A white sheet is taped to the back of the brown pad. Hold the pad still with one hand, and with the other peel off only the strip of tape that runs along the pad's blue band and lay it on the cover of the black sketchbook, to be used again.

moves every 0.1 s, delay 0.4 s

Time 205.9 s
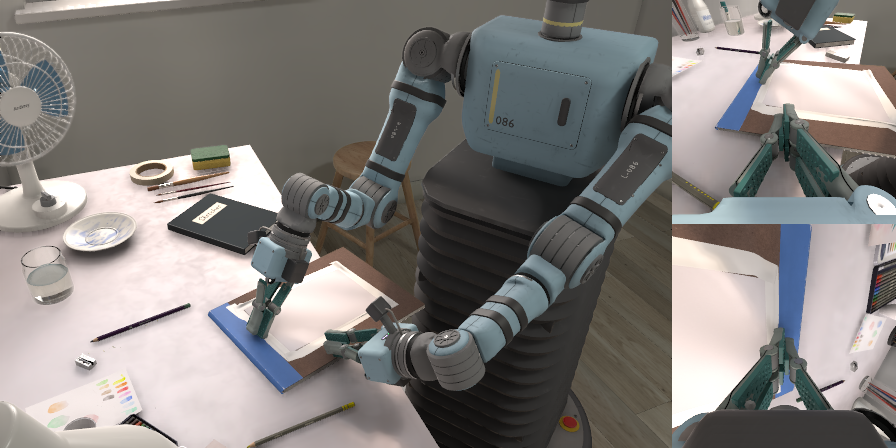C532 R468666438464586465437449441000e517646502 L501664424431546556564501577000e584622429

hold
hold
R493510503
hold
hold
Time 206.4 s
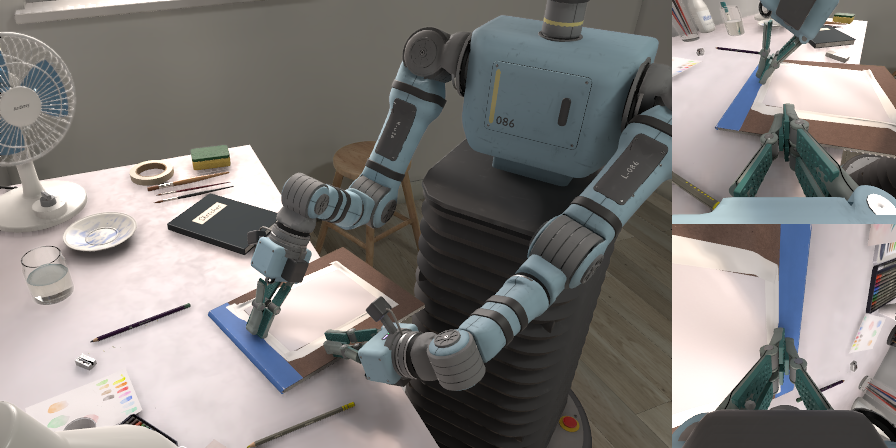C532 R468666438464586464437449441000e516646502 L501664424431546556564501577000e584622429

R493510503
R493510504
hold
R494510504
R493510504
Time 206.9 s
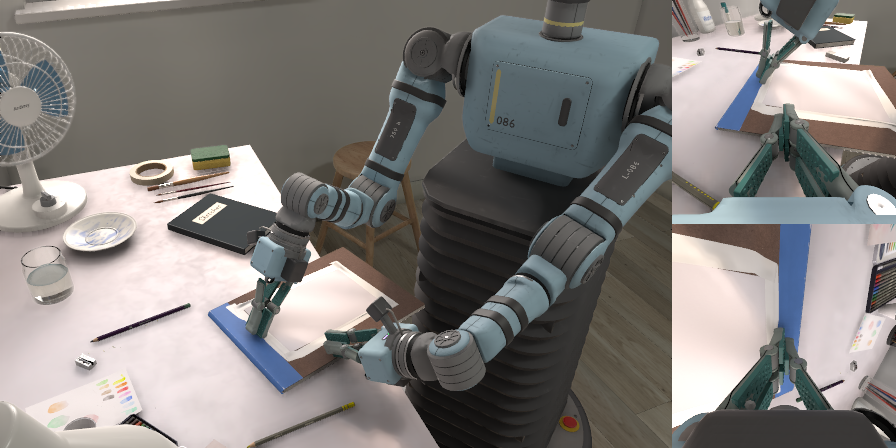C532 R468666438464586464437449441000e516646503 L501664424431545556564501577000e584622429

hold
R493510504
hold
R493510505
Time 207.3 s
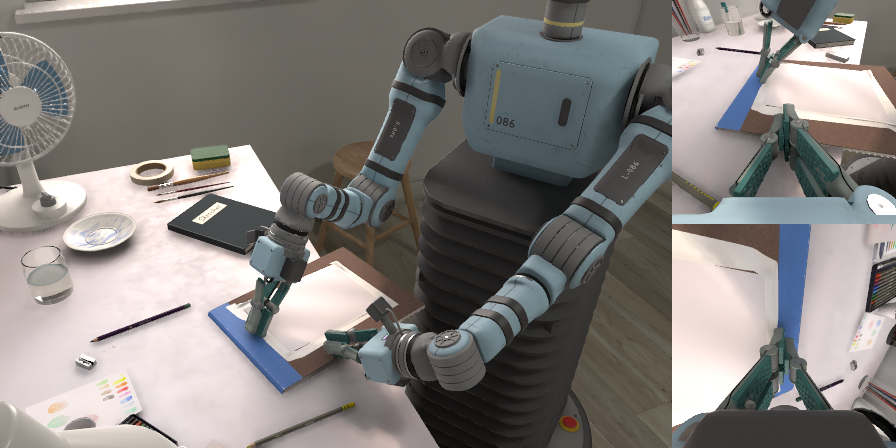C532 R468666438464586464437449441000e516646503 L501664424431545556564501577000e584622429

hold
hold
R494510505
hold
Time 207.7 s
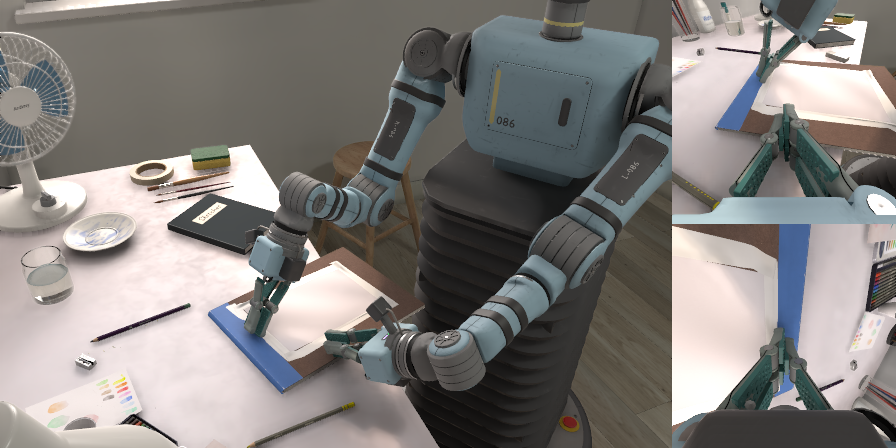C532 R467666438464586464437449441000e515646504 L501664424431545556564501577000e584622429

R494510505
hold
R494510505
R494510505
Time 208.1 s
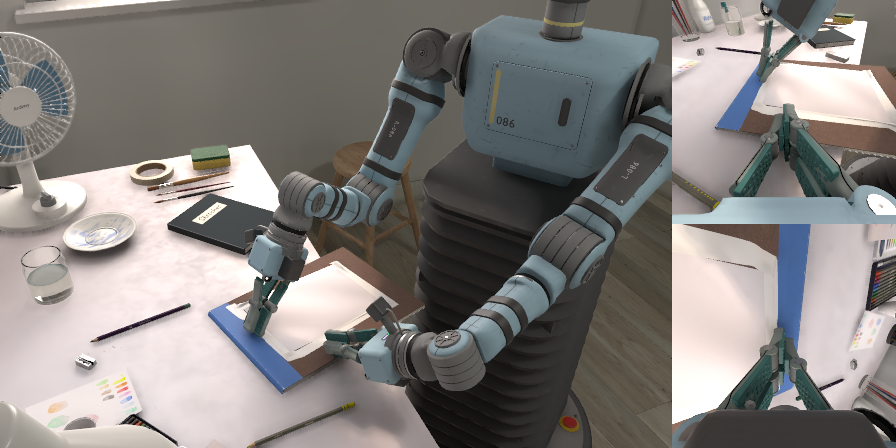C532 R467666439464586463438448441000e515646505 L501664424431545556564501577000e584622429

R494510505
R494510505
R494510505
R494510505
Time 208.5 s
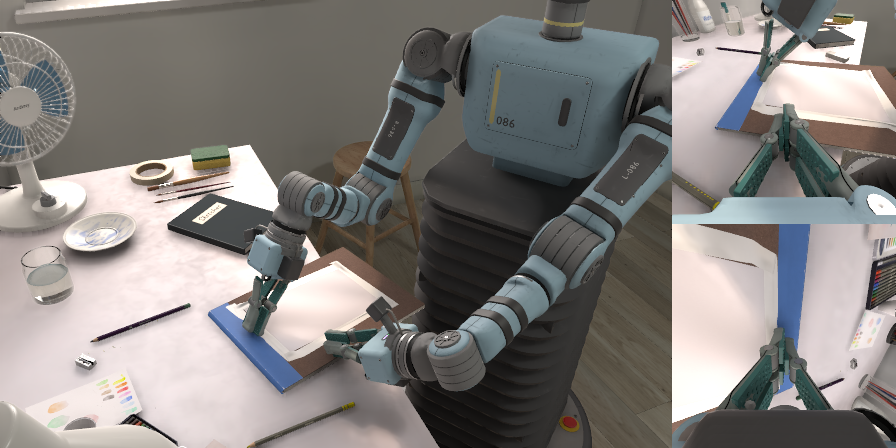C532 R467666439464586463438448441000e514646505 L501664424431545556564501577000e584622429

R494510505
R494510505
hold
hold
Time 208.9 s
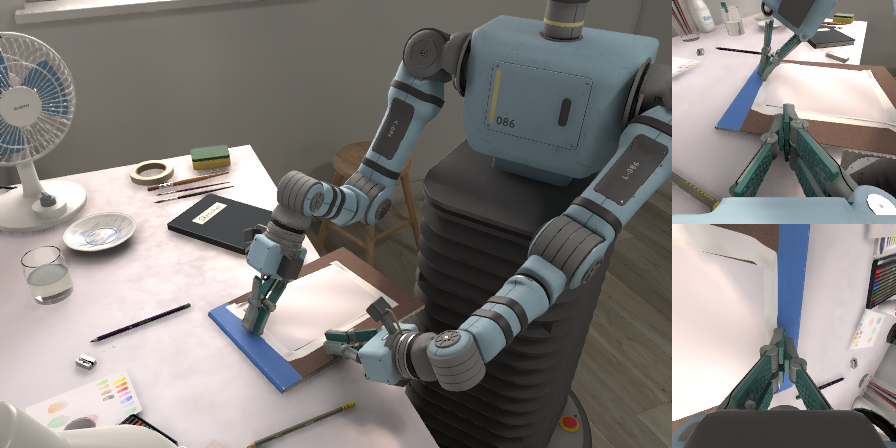C532 R466666440464586463438448441000e514646505 L501664424431545556564501577000e584622429

R495507503
R497504502
R499501499
R503499495
R509498489
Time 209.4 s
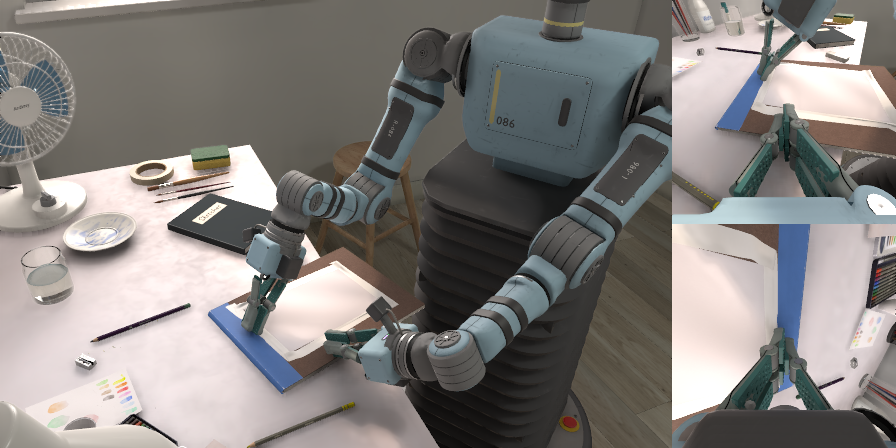C532 R466666440464586463438448441000e514645506 L501664424431545556564501577000e584622429

R515499485 L498509501
R517501482
R517502483
R511504488
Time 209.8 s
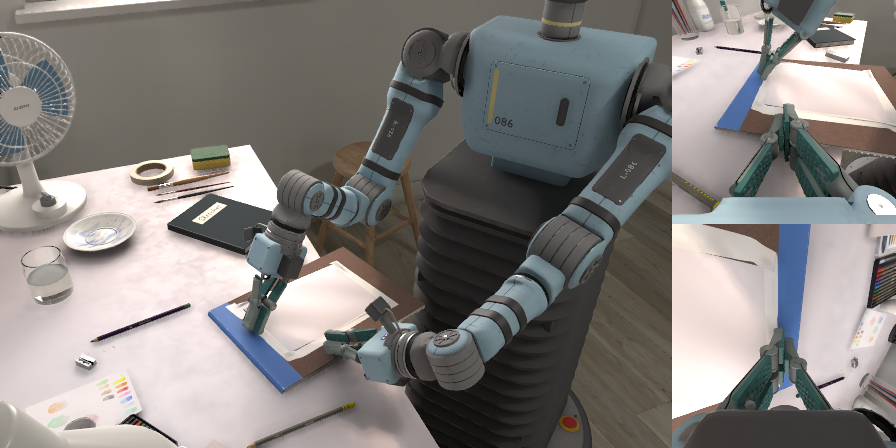C532 R467665439464586465437450441000e515645504 L501664424432546556564500577000e584622429

R505505493
R500506497
R498505498
R498504499
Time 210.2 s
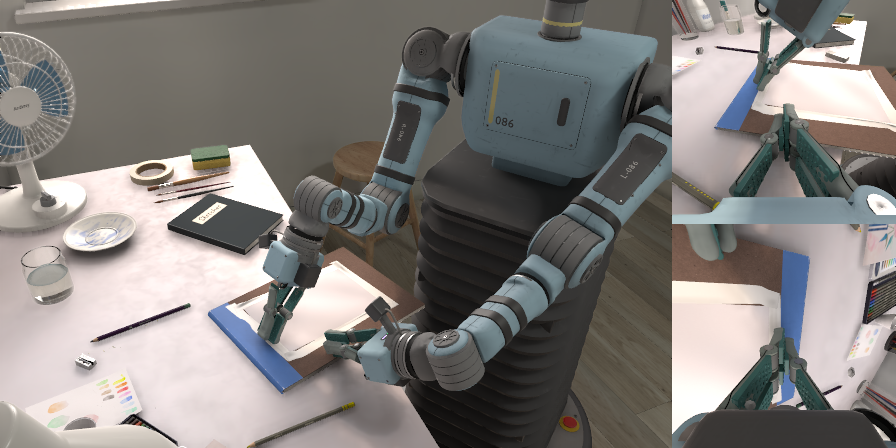C532 R475665433464586465437450441000e522646497 L501664424432546557564500577000e584622429

hold
hold
hold
hold
R498504500
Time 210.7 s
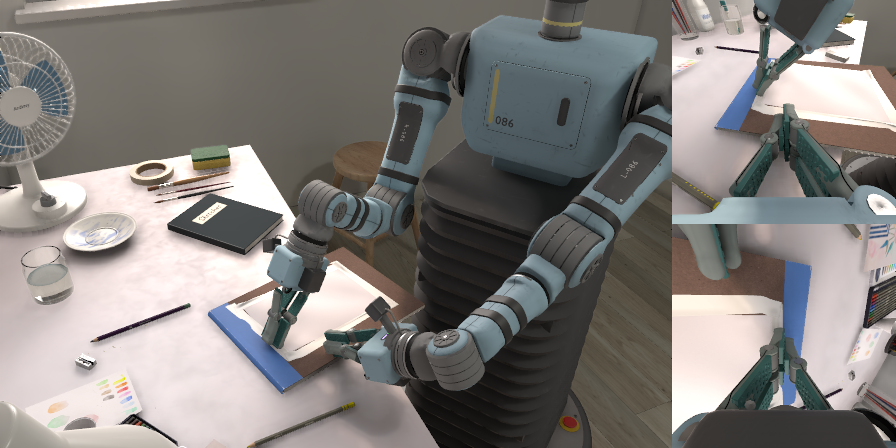C532 R475665432464586465437449441000e525646495 L501664424432546556564500577000e584622429

R497504500
hold
R497504500
L499509500
hold
R497504501
R496504501
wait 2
R496504501
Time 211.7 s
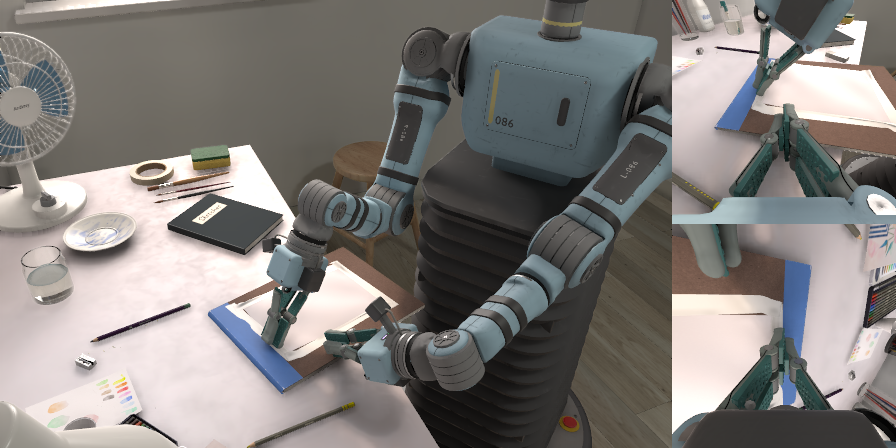C532 R475665432464586465437449441000e524646496 L501664424431546557564500577000e584622429

hold
hold
R496504501
hold
R496504501
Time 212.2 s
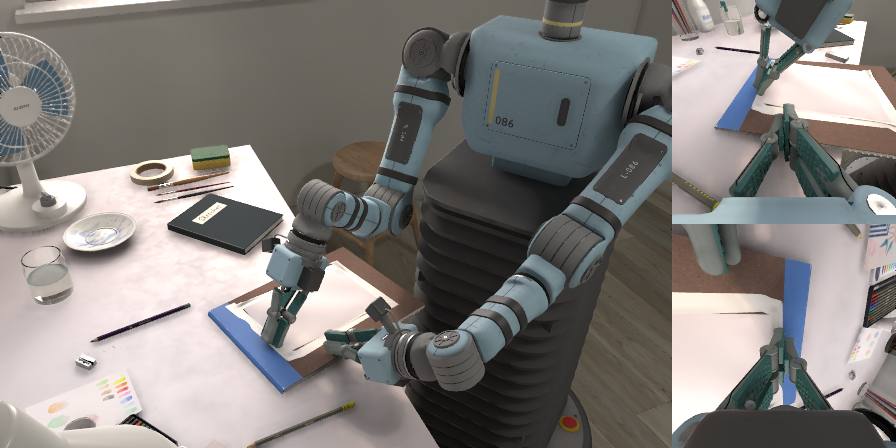C532 R475665432464586465437449441000e524646496 L501664424431546557564501577000e584622429

hold
R496504501
hold
R496504501
hold
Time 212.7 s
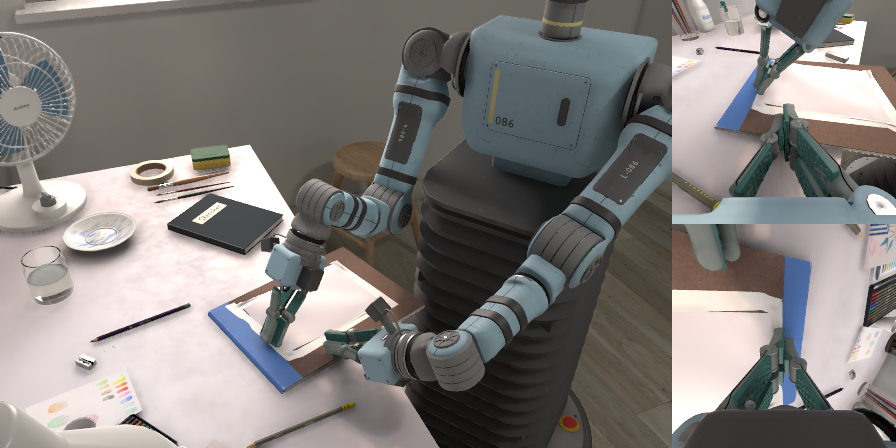C532 R475665433464586465437449441000e524646496 L501664424431546557564501577000e584622429

R496504501
hold
R496504501
hold
R497504501
R497504501
hold
